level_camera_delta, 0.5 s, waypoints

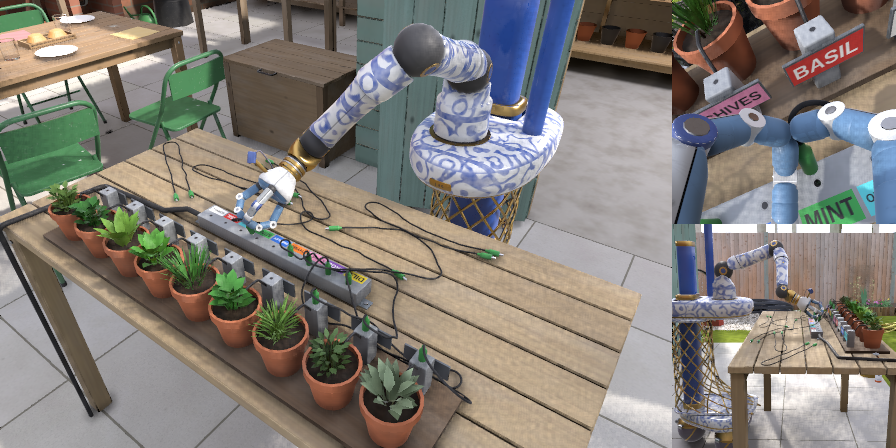R -208 640 895, -62 47 -63, -17 70 69, 2, tips 0 -4 133, 11 7 133, -8 6 133. Base. Camera 736, -1 58 81, 100 1 0

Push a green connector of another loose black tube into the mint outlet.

R503511505500500500498t500503498i496497497m504497498 B500500500
